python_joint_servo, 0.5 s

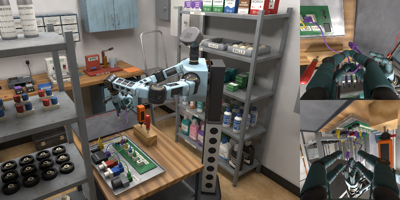R joints 64 13 -79 69 -43 35 18, 520 177 160, 2 97 -24, -99 4 11, 34, tips 18 -25 131, 19 25 131, -19 25 131, -19 -25 131. L joints 97 54 -91 80 -69 95 -23, 512 280 206, -13 -27 -95, 65 -75 12, 0, tips 19 3 132, 19 -7 133, -19 -6 132, -19 5 132. Torso joints 738. Base. Camera 109 1639 884, 14 -90 -40, -99 -14 -2
right.servo_j([1.114, 0.222, -1.374, 1.201, -0.753, 0.612, 0.312])
right.gripper.move(0.034)
right.move_thumb(0.018, -0.025, 0.131)
right.move_index(0.019, 0.025, 0.131)
right.move_middle(-0.019, 0.025, 0.131)
right.move_ring(-0.019, -0.025, 0.131)
left.servo_j([1.692, 0.949, -1.586, 1.391, -1.212, 1.658, -0.399])
left.gripper.move(0.000)
left.move_thumb(0.019, 0.003, 0.132)
left.move_index(0.019, -0.007, 0.133)
left.move_middle(-0.019, -0.006, 0.132)
left.move_ring(-0.019, 0.005, 0.132)
torso.move(0.738)
base.move(0.000, 0.000, 0.000)

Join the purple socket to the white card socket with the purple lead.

right.servo_j([0.941, 0.189, -1.285, 1.239, -0.704, 0.500, 0.211])
right.move_thumb(0.018, -0.024, 0.131)
right.move_index(0.019, 0.026, 0.131)
left.servo_j([1.685, 0.990, -1.563, 1.447, -1.170, 1.667, -0.680])
left.move_thumb(0.019, -0.011, 0.125)
left.move_index(0.019, 0.016, 0.122)
left.move_middle(-0.019, 0.012, 0.122)
left.move_ring(-0.019, -0.013, 0.122)
torso.move(0.737)
